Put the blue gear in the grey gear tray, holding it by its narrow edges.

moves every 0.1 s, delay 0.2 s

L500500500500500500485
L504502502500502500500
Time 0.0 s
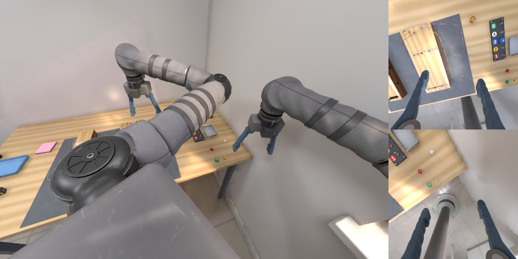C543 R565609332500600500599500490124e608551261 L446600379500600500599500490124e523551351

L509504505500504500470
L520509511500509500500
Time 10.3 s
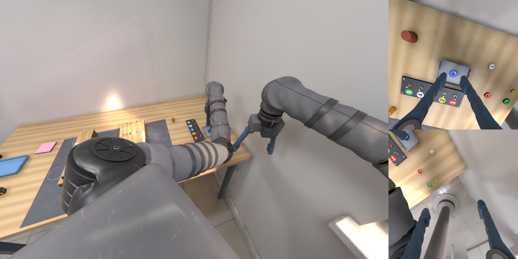C543 R565609332500600500599500490124e608551261 L532645407500600501543501410036e529601326

L500468500e509483505
L500468500e508484505
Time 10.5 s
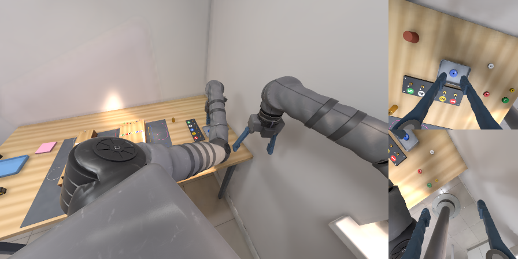C543 R565609332500600500599500490124e608551261 L531644407500600500543500410036e527603327

L500476500e505489504
hold
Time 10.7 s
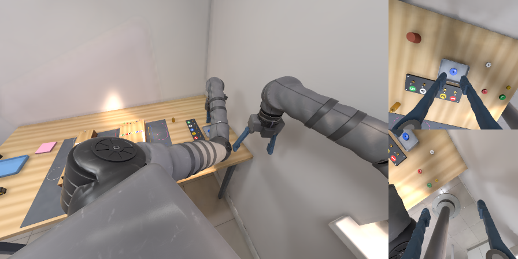C543 R565609332500600500599500490124e608551261 L532639407500600500543500410036e529600328

hold
hold
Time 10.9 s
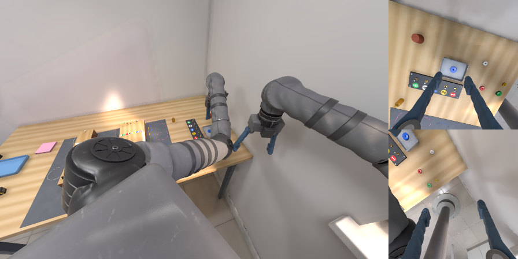C543 R565609332500600500599500490124e608551261 L531635407500600500543500410059e530598329

hold
hold
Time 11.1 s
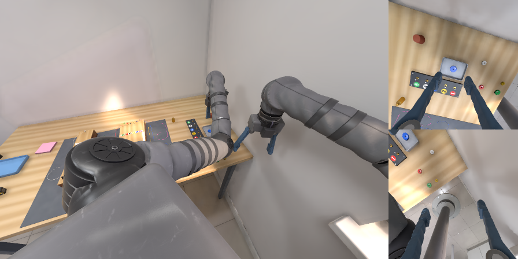C543 R565609332500600500599500490124e608551261 L532633407500600500543500410060e530597329

hold
hold
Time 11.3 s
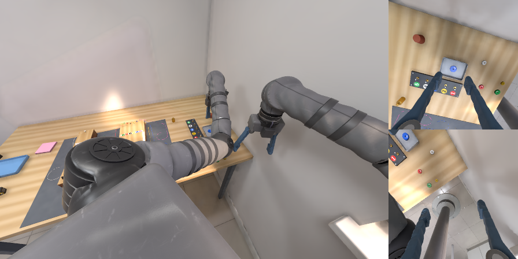C543 R565609332500600500599500490124e608551261 L532633407500600500543500410060e530597329

hold
hold
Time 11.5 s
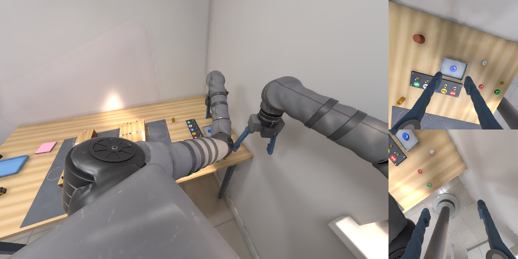C543 R565609332500600500599500490124e608551261 L531633407500600500543500410060e530597329

hold
hold
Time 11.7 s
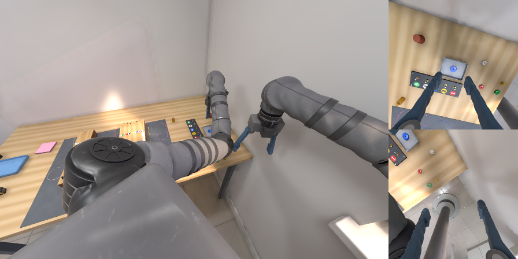C543 R565609332500600500599500490124e608551261 L531633407500600500543500410060e530597329

hold
hold
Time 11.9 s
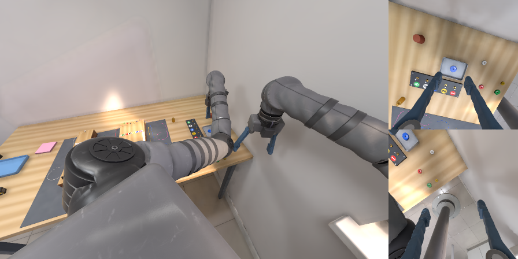C543 R565609332500600500599500490124e608551261 L532633407500600500543500410060e530597329

done
